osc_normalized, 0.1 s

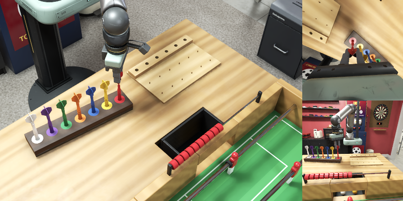R 622 -137 147, -1 -1 -100, 58 -81 0, 20. Base. Camera 1377 -716 1130, -47 45 -76, 68 73 1

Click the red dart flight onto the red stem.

[0.005, 0.000, -0.015, 0.000, 0.000, 0.000, 1.00, 0.000, 0.000, 0.000]
